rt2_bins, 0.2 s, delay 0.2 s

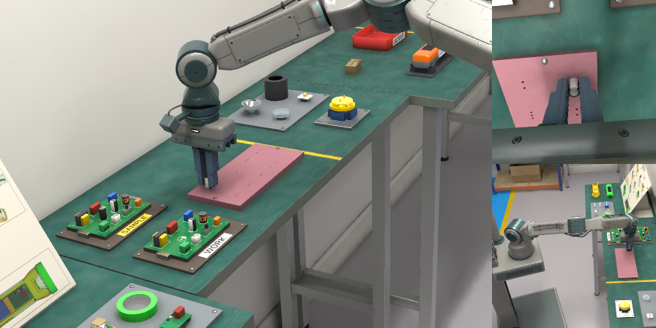R 708 -129 35, 1 -1 -100, 96 -26 1, 11. Camera 228 1155 700, 27 -86 -42, -96 -27 -7

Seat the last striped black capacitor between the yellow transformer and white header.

0 127 136 136 128 128 174 254
